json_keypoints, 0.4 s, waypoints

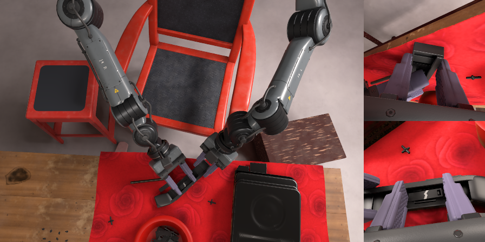R 744 -37 24, 62 57 -54, 70 -71 5, 49. L 691 20 24, 41 -41 -82, 71 71 0, 35. Base. Camera 815 -46 871, -31 -1 -95, -5 100 1
{"right": {"points": [669.8, -104.7, 89.5, 719.6, -11.9, 22.4, 768.3, -61.3, 26.1]}, "left": {"points": [641.9, 68.2, 122.7, 710.1, 38.9, 24.5, 671.4, 0.3, 24.4]}, "base": [0.0, 0.0, 0.000]}

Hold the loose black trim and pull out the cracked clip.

{"right": {"points": [667.8, -103.1, 89.2, 720.1, -12.7, 21.8, 765.9, -59.0, 26.9]}, "left": {"points": [641.4, 68.3, 120.6, 705.8, 36.0, 22.1, 674.0, 4.2, 21.9]}}
